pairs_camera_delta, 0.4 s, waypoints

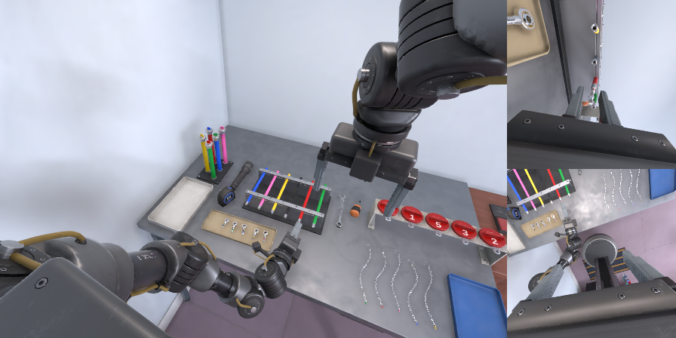R 171 45 431, 0 74 68, 88 33 -35, 110. L 144 203 843, 46 -50 73, 26 -71 -65, 28. Camera 795, 0 -73 -68

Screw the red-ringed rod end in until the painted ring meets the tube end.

R: position x=+0 y=+0 z=+0 | L: position x=+1 y=+1 z=+0 rotation rx=-0.3 ry=+0.2 rz=-7.4
